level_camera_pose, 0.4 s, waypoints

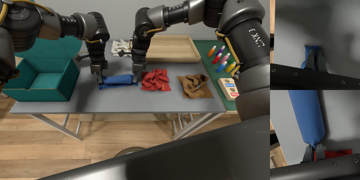R -2 476 403, -13 96 -25, -3 25 97, 7. L -189 477 401, -8 97 -24, -2 24 97, 6. Base. Head -14 55. Camera 514, 0 82 57, 100 0 0
R500619351487596475497525597007 L453619350492597476498524597006 B500500500 E500500

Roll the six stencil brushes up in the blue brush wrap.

R500622360483598490497510599005 L453622359487599490497510600005
